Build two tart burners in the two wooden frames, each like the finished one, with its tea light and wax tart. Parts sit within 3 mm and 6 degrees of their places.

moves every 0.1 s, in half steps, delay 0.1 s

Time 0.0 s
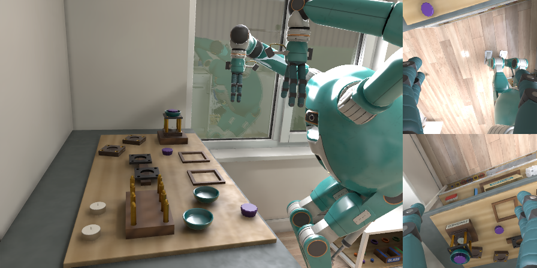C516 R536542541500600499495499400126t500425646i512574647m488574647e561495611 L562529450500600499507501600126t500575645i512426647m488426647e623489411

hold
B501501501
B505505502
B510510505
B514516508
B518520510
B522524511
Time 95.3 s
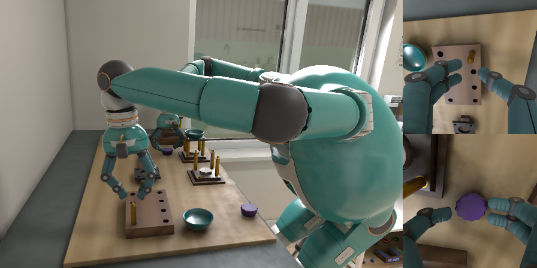C516 R472594513501600499413500451041t500470630i512528631m488528631e505518578 L467574388510600501401510489021t500520646i512481647m488481647e529521357

Rt500502499i500500499m500500499
Rt500504497i500499498m500499498
Rt500503499i500499499m500499499
Ri500498499m500498499
Rt500503499
R500498500i500497499m500497499
R504480500
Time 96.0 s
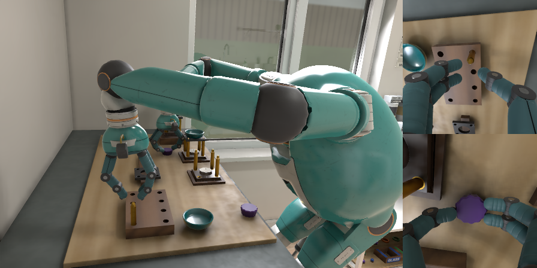C516 R472595513501600499413500451033t500475629i512525630m488525630e505519578 L467574388510600501401510489021t500520646i512481647m488481647e529521357

R508454499e508476503
R513428494t500502500i500498500m500498500e513462505
R519410494
R524402494
R529402492i500498499m500498499
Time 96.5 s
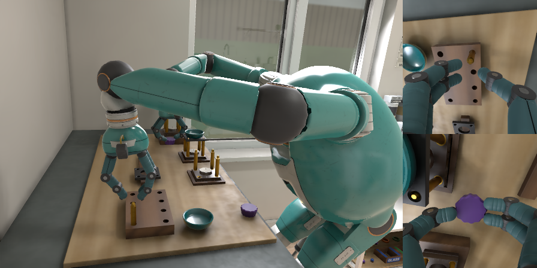C516 R475581512500600499413500451033t500475630i512525631m488525630e508512580 L467575388510600501401510489021t500520646i512481647m488481647e529522357

R543414488t500503499
R556436484i500497499m500497499
R571476482t500504498
R574512481t500503498i500498499e504490500
R560526483t500502499m500498499e499496498
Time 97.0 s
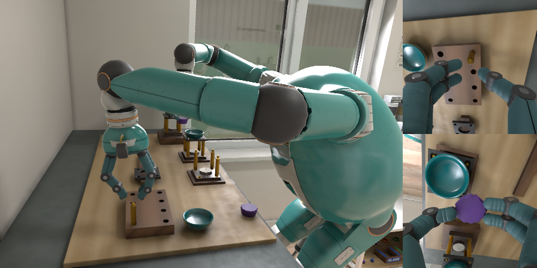C516 R488563509500600499413500451033t500475630i512525630m488525630e511505581 L467574388510600501401510489021t500520646i512481647m488481647e529522357

R541522489t500503499e498496496
R522514495t500502499e499498498
R505504498500498500500e497504499
Re497504499
hold
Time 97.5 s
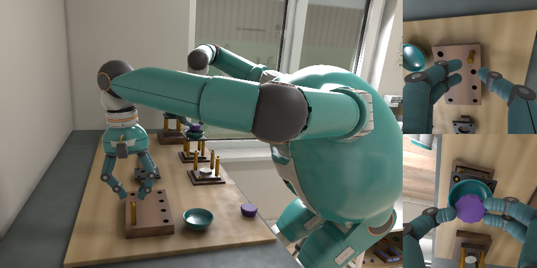C516 R498567506500600499413500450033t500474630i512525630m488525630e511505580 L467574388510600501401510489021t500520646i512481647m488481647e529521357

R500502500 L500502500
R500512500 L502510499498500501500
R500522500 L501520497498502501500
R500522500 L501530497
R500516500 L502536499t500496500i500505500m500504500
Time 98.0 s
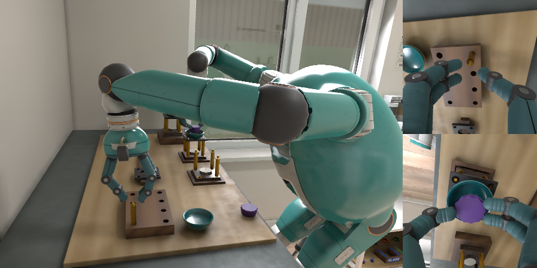C516 R498570506500600499413500450033t500474630i512525630m488525630e510506580 L467577388509600500401509490021t500520646i512481647m488481647e529523356

R500510500 L500530500t500495500i500506500m500505500
R500506500 L500518500t500495500i500506500
Lt500495500i500506500m500505500
Lt500495500i500506500m500505500
Lt500495500i500506500m500505500
